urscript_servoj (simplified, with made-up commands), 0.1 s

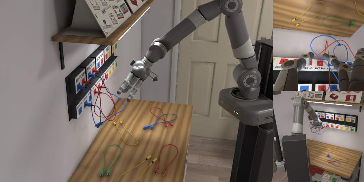R joints 23 14 -2 117 -1 13 -92, 624 -262 1126, 55 -26 -80, 46 89 3, 27, tips 0 -27 176, 30 122 159, 0 24 178, -30 124 158. Torso joints 826. Base. Camera 1164 1232 1852, -34 -84 -42, -93 37 1
servoj([0.3958, 0.2490, -0.0435, 2.0453, -0.0219, 0.2310, -1.6115])
rq_move(210)
set_thumb([0.000, -0.027, 0.176])
set_index([0.030, 0.122, 0.159])
set_middle([0.000, 0.024, 0.178])
set_ring([-0.030, 0.124, 0.158])
set_torso([0.826])
set_base([0.000, 0.000, 0.0000])

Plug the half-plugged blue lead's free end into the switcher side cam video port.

servoj([0.5929, 0.2830, 0.1186, 2.0011, 0.1191, 0.2984, -1.8836])
rq_move(209)
set_index([0.030, 0.125, 0.157])
set_ring([-0.030, 0.125, 0.157])
